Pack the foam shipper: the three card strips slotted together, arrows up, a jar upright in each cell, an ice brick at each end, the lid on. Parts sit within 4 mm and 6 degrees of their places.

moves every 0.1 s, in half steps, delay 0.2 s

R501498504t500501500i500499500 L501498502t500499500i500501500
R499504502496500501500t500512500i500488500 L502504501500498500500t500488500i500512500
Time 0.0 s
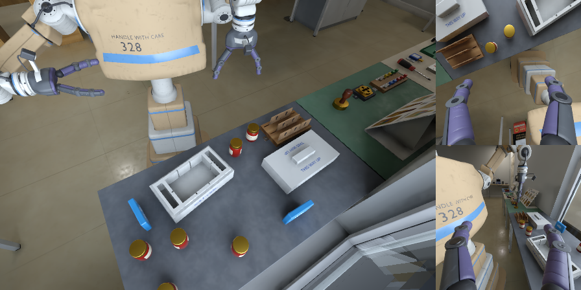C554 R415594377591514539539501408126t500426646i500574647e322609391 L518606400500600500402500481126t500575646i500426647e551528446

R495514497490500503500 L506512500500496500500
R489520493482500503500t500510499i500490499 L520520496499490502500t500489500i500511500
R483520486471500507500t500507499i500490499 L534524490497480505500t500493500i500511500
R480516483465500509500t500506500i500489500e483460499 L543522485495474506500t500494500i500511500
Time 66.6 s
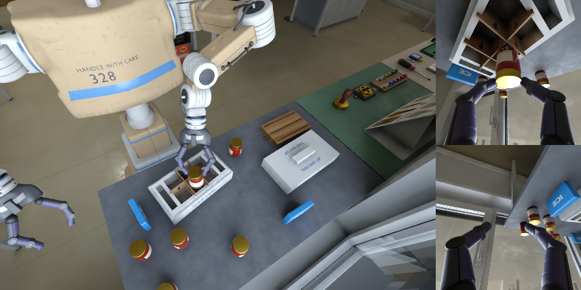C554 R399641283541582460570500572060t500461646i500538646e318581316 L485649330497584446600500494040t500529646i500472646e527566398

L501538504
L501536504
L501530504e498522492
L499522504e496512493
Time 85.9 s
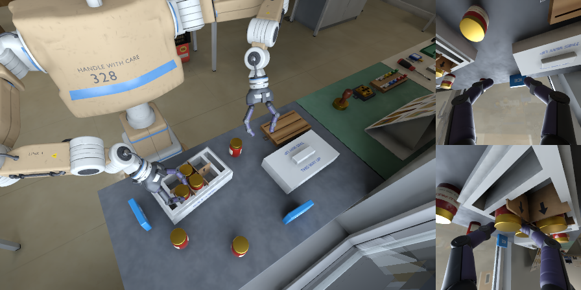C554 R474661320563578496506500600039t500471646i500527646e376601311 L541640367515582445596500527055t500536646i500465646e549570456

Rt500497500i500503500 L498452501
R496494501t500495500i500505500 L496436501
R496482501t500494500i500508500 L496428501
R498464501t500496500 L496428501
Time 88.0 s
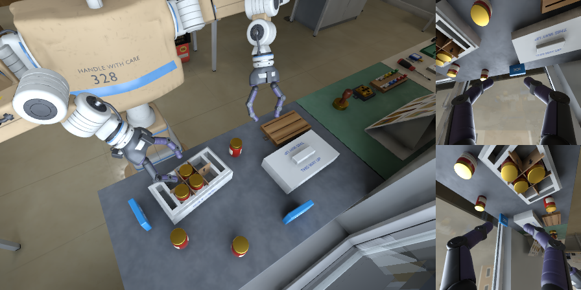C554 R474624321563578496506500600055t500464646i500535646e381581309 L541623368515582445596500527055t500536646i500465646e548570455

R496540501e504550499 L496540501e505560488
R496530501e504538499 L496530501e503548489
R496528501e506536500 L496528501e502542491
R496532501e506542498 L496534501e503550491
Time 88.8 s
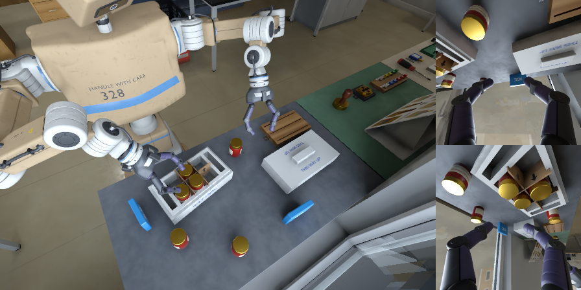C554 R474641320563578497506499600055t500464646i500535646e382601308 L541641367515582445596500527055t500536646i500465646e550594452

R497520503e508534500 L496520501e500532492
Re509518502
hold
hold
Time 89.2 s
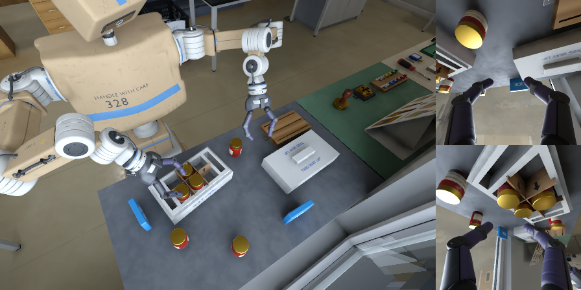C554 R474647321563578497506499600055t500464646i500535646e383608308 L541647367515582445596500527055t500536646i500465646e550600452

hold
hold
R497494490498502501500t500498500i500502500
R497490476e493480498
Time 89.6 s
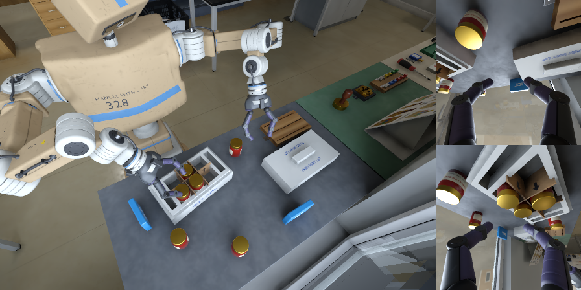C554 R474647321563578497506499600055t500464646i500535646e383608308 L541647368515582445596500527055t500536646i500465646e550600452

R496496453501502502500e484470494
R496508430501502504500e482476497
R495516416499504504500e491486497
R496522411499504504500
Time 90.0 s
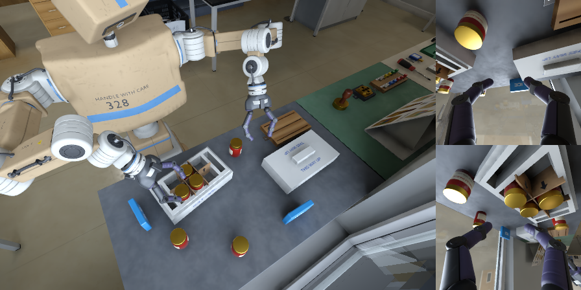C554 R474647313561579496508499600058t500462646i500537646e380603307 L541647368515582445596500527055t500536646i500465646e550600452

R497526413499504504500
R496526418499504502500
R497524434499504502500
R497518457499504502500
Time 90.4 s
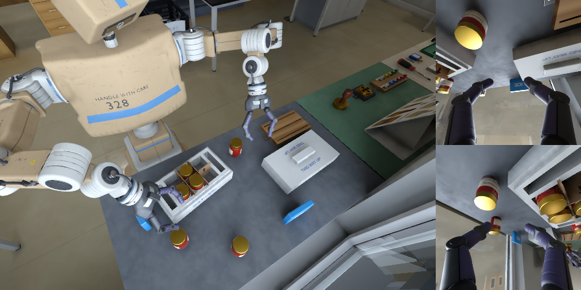C554 R474652294558581495510499599058t500462646i500537646e381602308 L541647367515582445596500527055t500536646i500465646e550600452

R497512482
R496508495
R496506501
hold
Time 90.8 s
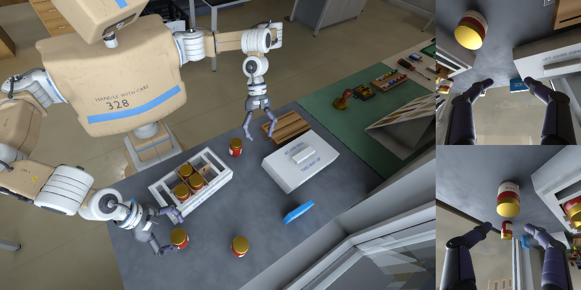C554 R474656286557582493512500599058t500462646i500537646e383603308 L541647368515582445596500527055t500536646i500465646e550600452

hold
R496498501
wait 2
R497508503
R497520503
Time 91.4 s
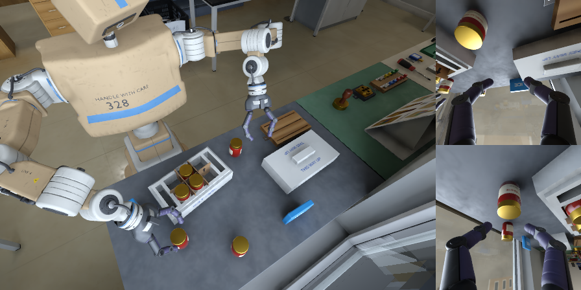C554 R474657286557582493512500599058t500462646i500537646e383604308 L541647368515582445596500527055t500536646i500465646e550600452

R496528501
R494530502t500506500i500494500
R497522503t500503500i500496500
R497514503t500511498i500483497
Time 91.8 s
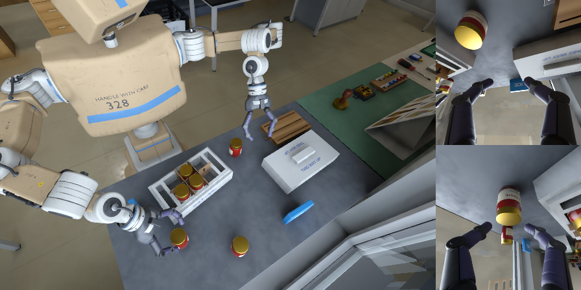C554 R473664286557582493512500599053t500465646i500535646e382607308 L541647367515582445596500527055t500536646i500465646e550600452

Rt500505500i500495500
R496500501t500504501i500496501
Rt500506500i500491499
Rt500516495i500475492
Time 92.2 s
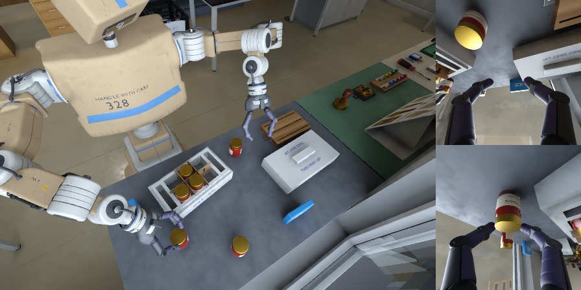C554 R473665286557582493512500599043t500470646i500529647e382608308 L541647368515582445596500527055t500536646i500465646e550600452

Rt500524491i500464484
Rt500520493i500469488
R497496503t500518494i500472490
R497484503t500517495i500474491
R497466503t500516495i500476492
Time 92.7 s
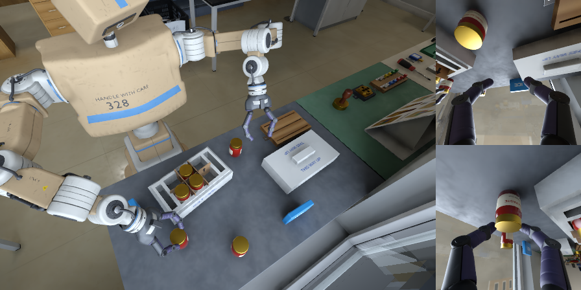C554 R473665286557582493512500599039t500472645i500527646e382608308 L541647367515582445596500527055t500536646i500465646e550600452

R496438507t500515496i500477493
R494416516
R490412535500498500500t500514496i500478493
R487418554e487446504
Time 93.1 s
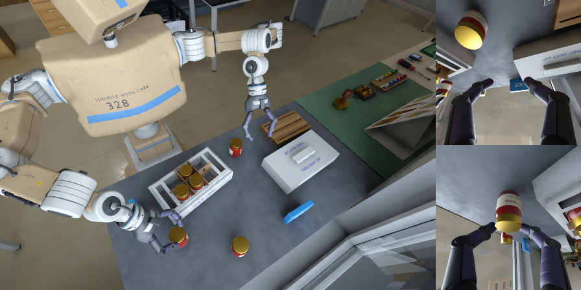C554 R473653287557582493512500599040t500471646i500527646e382602308 L541647367515582445596500527055t500536646i500465646e550600452

R482436572500496500500e476442503
R478456586e476454503
R475470597502496499500i500479494e482466503
R476480601502496499500e487468506
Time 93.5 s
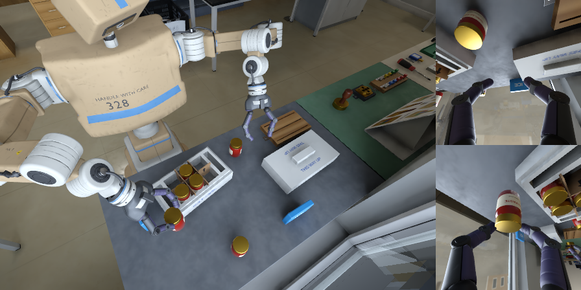C554 R471641299557582493510501599040t500471646i500527646e377591309 L541647368515582445596500527055t500536646i500465646e550600452

R479488603t500513497e494470508
R479496596502496501500e504482507
R481502581502494501500e508490506
R485508555
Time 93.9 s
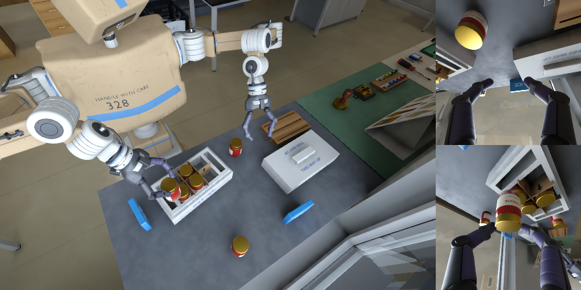C554 R466638323558582495508501600040t500471646i500527646e375585310 L541647368515582445596500527055t500536646i500465646e550600452

R490510530i500481494
R495508512t500513497i500482495
Rt500512497
R498500501i500483495
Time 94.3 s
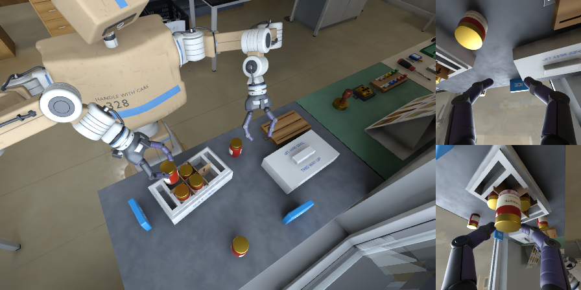C554 R464640331557582496507500600040t500471646i500527646e376585310 L541647368515582445596500527055t500536646i500465646e550600452

hold
R496498501
hold
hold
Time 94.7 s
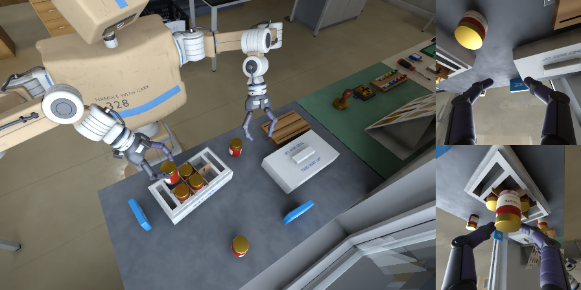C554 R464640331557582497506500600040t500471646i500527646e377586310 L541647368515582445596500527055t500536646i500465646e550600452

R498502501499500502500
R499510502
R499516502
R496518501
R496518501
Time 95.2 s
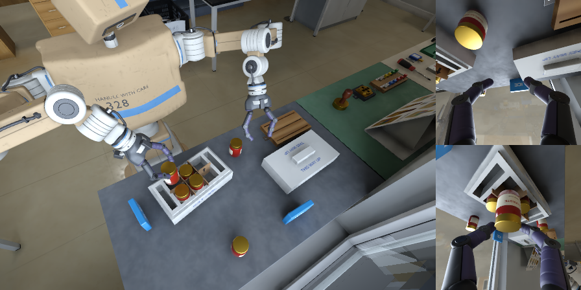C554 R465642331556583496506500600040t500471646i500527646e378587310 L541647368515582445596500527055t500536646i500465646e550600452

R496520501
R498528501
R498534501
R496536501
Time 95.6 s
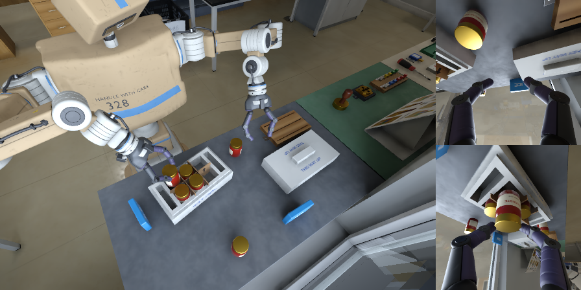C554 R465647331556583496506500600040t500471646i500527646e378590309 L541647368515582445596500527055t500536646i500465646e550600452

R496536501
R496536501
R496532501
R496522501
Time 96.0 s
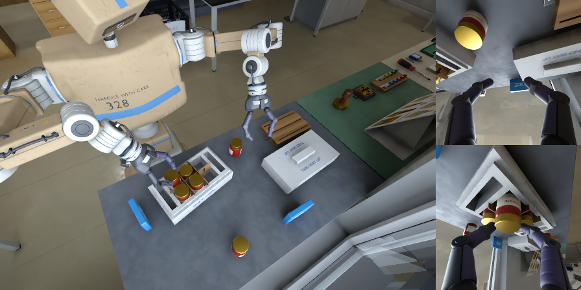C554 R465656331556583496506500600040t500471646i500527646e379596308 L541647368515582445596500527055t500536646i500465646e550600452

R496514501
R496506501
hold
hold
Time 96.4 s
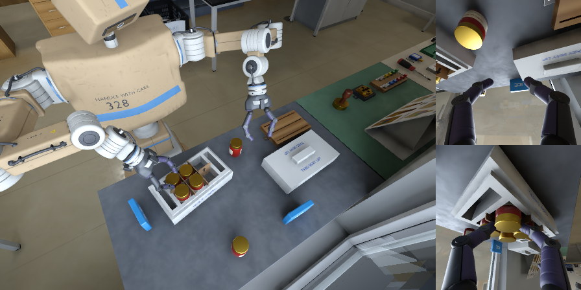C554 R465661331556582496506500600040t500471646i500527646e379599307 L541647368515582445596500527055t500536646i500465646e550600452

R498498501t500506499i500492498 Lt500502500i500498500
R498496501t500501500i500499500
Rt500498500i500502500 Li500498500
R496494501t500496500i500504500 L496494501
R496480501t500493500i500506500 L489490503502504499500
R496462499t500493500i500506500 L479488506504510501500e496484495
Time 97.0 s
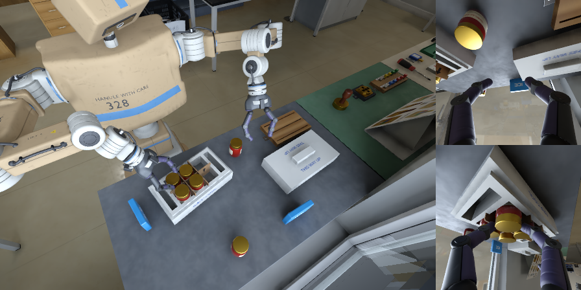C554 R464661331556583496506500600045t500469646i500530647e379599307 L541647368515582445596500527058t500538646i500463646e550600452

R485436492500504500500t500497500i500504500 L461500510509522502500e498482499
R470418484500508500500 L446514514513530502500e497480497
R446426466500516500500t500501500e448448501 L438524515517534501500e498482488
R426446449500522500500e423450502 L440528514516534499500e499480482
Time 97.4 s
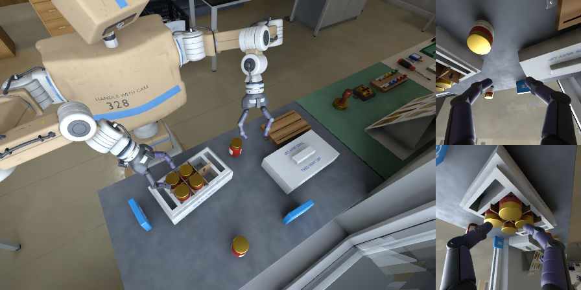C554 R462648329556582494509500600056t500463646i500535646e375591308 L534648369507585448599500513059t500538646i500463646e550597452

R416464442500526500500e415466501 L448526514513530500500e497484484
R411474439500528500500e411476504 L458524513511524501500e498488486
R410482437500528500500e411482508 L475518508506514500500e499496490
R410488437500528500500e413494510 L490510503
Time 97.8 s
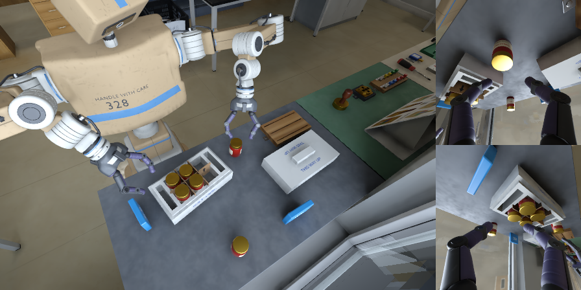C554 R442640315555582482530500595055t500464646i500535646e357582308 L522655372496591458599499489059t500538646i500463646e549593449

R408490438500528500500e417500515 L498506501
R410492437501528502500e420500518 L498502501
R410494437501528502500e424508519
R410496437500528500500e432510523
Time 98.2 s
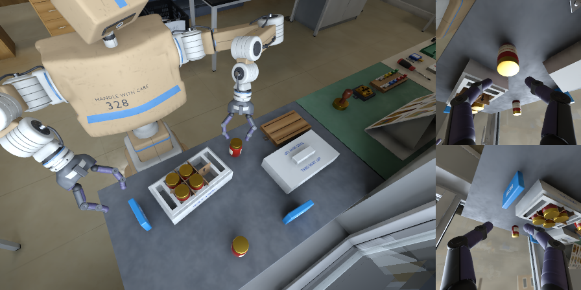C554 R425638302551582473547500588055t500464646i500535646e338582312 L522657372496591458599500489059t500538646i500463646e549594448

R409498436500528500500e432514525
R413498441498526501500e444516523
R429502453498522501500e460514519
R447506464498518501500e473508514
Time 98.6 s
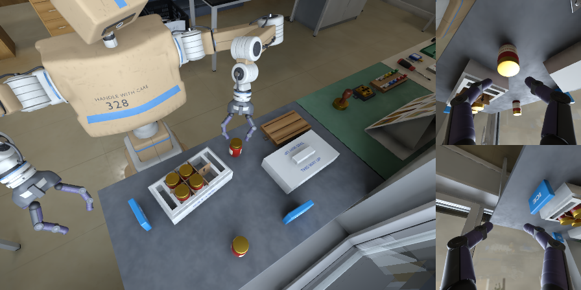C554 R404638287544582463565500576055t500464646i500535646e322585317 L521656372496591458599500489059t500538646i500463646e549594448

R473508481e490502507
R490508495501504502500
R499504502
R501502504
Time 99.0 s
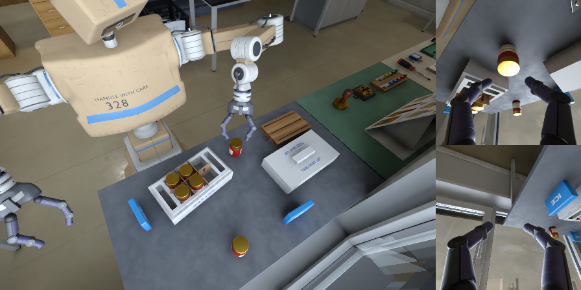C554 R399640283542582460569500572055t500464646i500535646e318586319 L521656372496591458599500489059t500538646i500463646e549594448

hold
R499498502
hold
hold
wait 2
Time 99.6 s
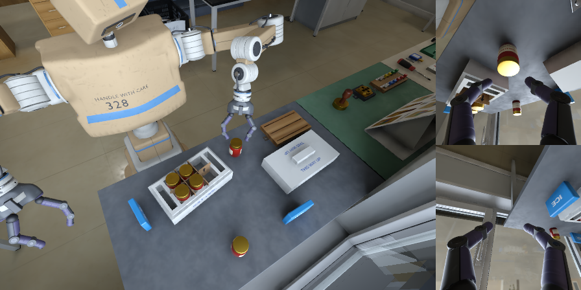C554 R399641283541582460570500572055t500464646i500535646e318586319 L521656372496591458599500489059t500538646i500463646e549594448

R501498502 L501498504
R501498504
R501496504
R501496502
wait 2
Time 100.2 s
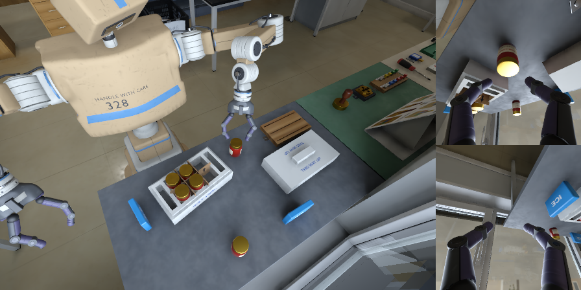C554 R399641283541582460570500572055t500464646i500535646e319586319 L522657373496591458599500489059t500538646i500463646e549594448

L499508502
L499520504
L499528504
L499530504t500494500i500506500
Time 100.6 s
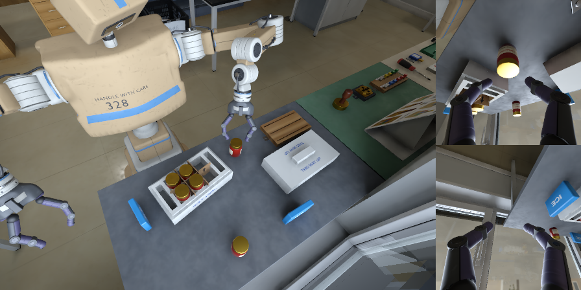C554 R400641283541582460570500572055t500464646i500535646e319586319 L522659373496591458599500489059t500538646i500463646e550595449

L499524504t500497500i500504500
L499514502t500488498i500517497
L499506502t500495500i500505500
Lt500496501i500504501
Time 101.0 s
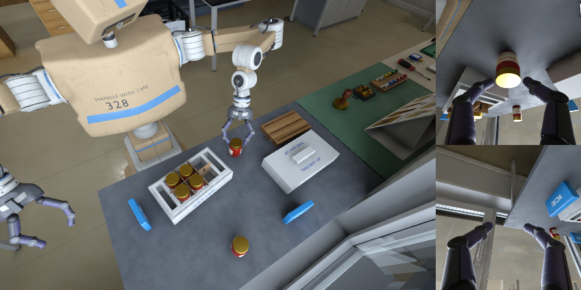C554 R400641283541582460570500572055t500464646i500535646e319586319 L522664373496591458599500489047t500533646i500470646e550598449

L501498502t500493499i500510498
Lt500482495i500526492
Lt500475490i500536484
Lt500478492i500533487
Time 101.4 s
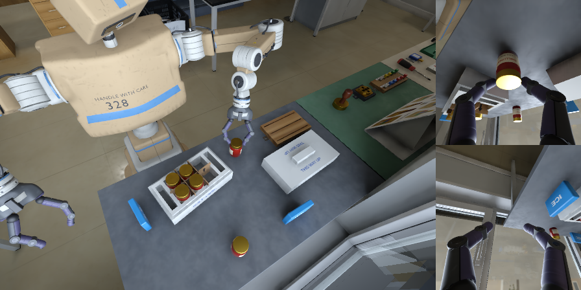C554 R400641283541582460570500572055t500464646i500535646e319586319 L522665373496591458599500489040t500529646i500472646e550598449

L498494501t500480494i500530489
L498484501t500481494i500528490
L498466501t500482495i500527491
L496442499
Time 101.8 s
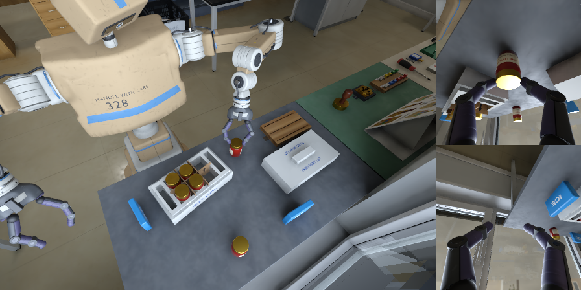C554 R400641283541582460570500572055t500464646i500535646e319586319 L522663373496591458599499489040t500529645i500472646e550597449

L489420493t500483495i500526491e488448489
L478412477501500502500i500525492e480426477
L470416463t500484495e473424458
L457432446500498500500e470436436
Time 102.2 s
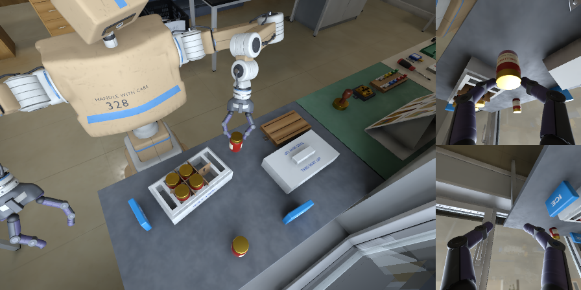C554 R400641283541582460570500572055t500464646i500535646e319586319 L520649371495591458599500489040t500529646i500472646e548587447

L445452435500496500500e462440422
L438468427500496500500e454442416
L438480425i500524492e451458415
L440488426498496501500e453476414
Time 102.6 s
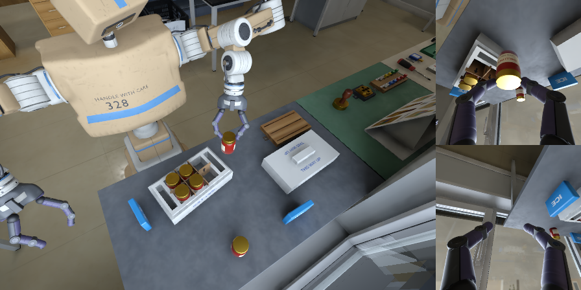C554 R400641283541582460570500572055t500464646i500535646e319586319 L509638357496591459600500491040t500529646i500472646e540573431

L441494428498496501500e452486416
L452502446e459494435
L468508464
L484508482498498501500
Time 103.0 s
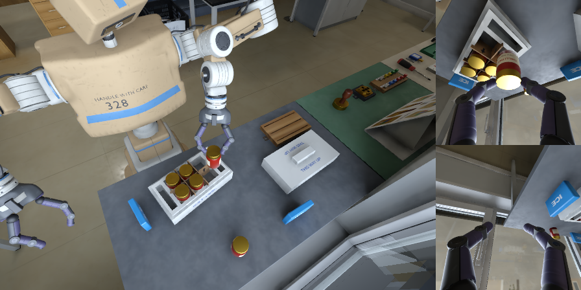C554 R399641283541582460570500572055t500464646i500535646e319586319 L496638341497591459600500493040t500529646i500472646e529569415

L497508497
L501504504
hold
hold
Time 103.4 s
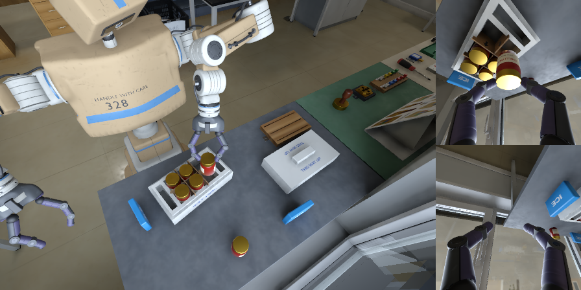C554 R399641283541582460570500572055t500464646i500535646e319586319 L495640339497591458600500494040t500529646i500472646e528570412

L501504502
L501512502
L501518502
L501522504
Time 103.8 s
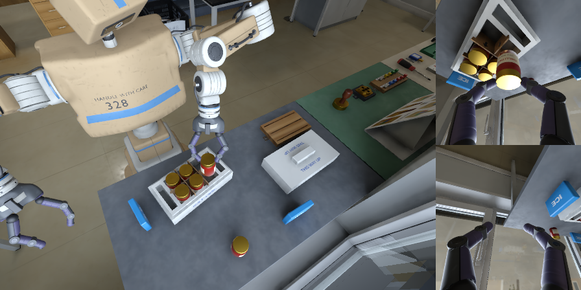C554 R399641283541582460570500572055t500464646i500535646e319586319 L495641339497591458600500494040t500529646i500472646e528571411

L501522504
L499522504
L501526504
L501534504
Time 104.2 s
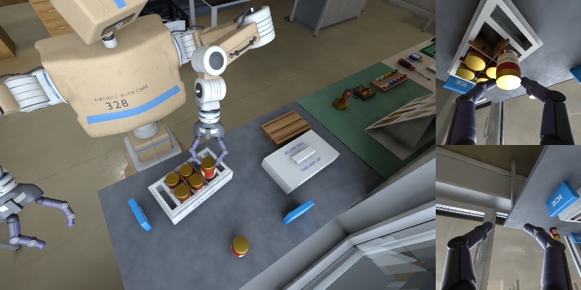C554 R399641283541582460570500572055t500464646i500535646e319586319 L495647339497591458600500494040t500529646i500472646e529574410

L501538502
L499538502
L499534504
L501532504
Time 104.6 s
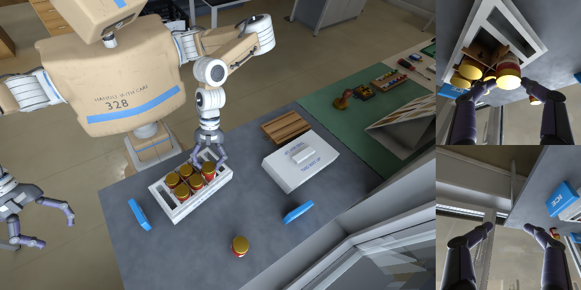C554 R399641283541582460570500572055t500464646i500535646e319586319 L495655339497591458600500494040t500529646i500472646e531579407

L501522504
L501512504
L499506504
hold
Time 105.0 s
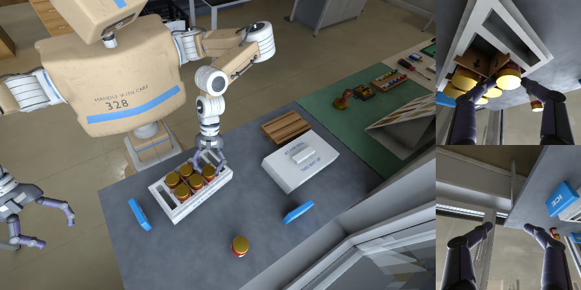C554 R399641283541582460570500572055t500464646i500535646e319586319 L495661339497591458600500494040t500529646i500472646e532582406

hold
Li500525492
L501500502t500487497i500519495
L501498502t500496499i500507499
L499496502t500501500i500499500
Lt500503500i500497500
L499494502t500505500i500495500
